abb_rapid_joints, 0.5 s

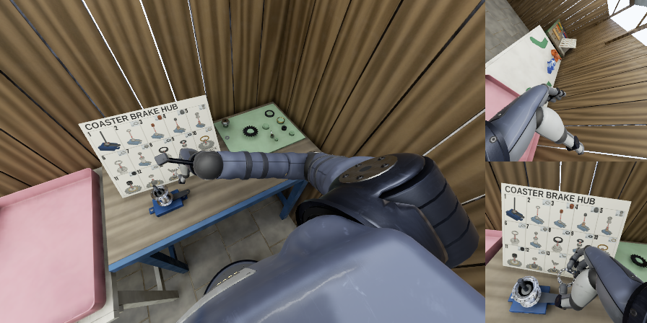R joints 29 33 -54 123 7 -80 97, 498 -66 997, 22 45 -87, 91 -41 1, 23, tips 17 21 107, 17 71 108, 6 45 62, -10 43 56, -22 42 51. L joints 28 16 24 143 -5 -95 114, 476 444 1338, 100 1 7, -2 -92 40, 96, tips 15 12 123, 21 -106 124, 4 -106 125, -13 -107 122, -28 -104 102. Torso joints 817. Base. Head -36 55. Camera 108 -43 1518, 47 -34 -82, -59 -80 0
T_ROB_R: MoveAbsJ [29.3,32.8,-54.3,122.6,6.7,-80.4,97.1], vmax, fine, tool0;
T_ROB_R: g_MoveTo 22.7;
T_ROB_R: Set_thumb [16.9,20.6,106.9];
T_ROB_R: Set_index [17.0,71.2,108.3];
T_ROB_R: Set_middle [6.3,45.3,62.3];
T_ROB_R: Set_ring [-10.5,42.6,55.6];
T_ROB_R: Set_little [-22.1,41.8,50.7];
T_ROB_L: MoveAbsJ [27.7,16.0,24.4,142.8,-5.3,-95.2,113.8], vmax, fine, tool0;
T_ROB_L: g_MoveTo 96.0;
T_ROB_L: Set_thumb [15.0,12.0,123.1];
T_ROB_L: Set_index [21.1,-105.7,124.2];
T_ROB_L: Set_middle [4.0,-106.2,125.3];
T_ROB_L: Set_ring [-12.6,-106.9,121.5];
T_ROB_L: Set_little [-28.2,-104.4,102.2];
Set_torso [817.0];
Set_base [0.0,0.0,0.0];
Set_head [-36.4,54.6];

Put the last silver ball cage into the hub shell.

T_ROB_R: MoveAbsJ [34.3,19.3,-59.7,115.4,3.6,-84.6,95.7], vmax, fine, tool0;
T_ROB_R: g_MoveTo 7.3;
T_ROB_R: Set_thumb [16.7,25.9,105.6];
T_ROB_R: Set_index [18.1,63.9,105.8];
T_ROB_R: Set_middle [6.4,44.5,63.0];
T_ROB_R: Set_ring [-10.7,42.8,55.4];
T_ROB_R: Set_little [-21.7,41.8,50.6];
T_ROB_L: MoveAbsJ [27.6,15.9,24.4,142.9,-5.4,-95.2,113.8], vmax, fine, tool0;
Set_base [-0.1,0.0,0.0];
Set_head [-36.3,54.6];
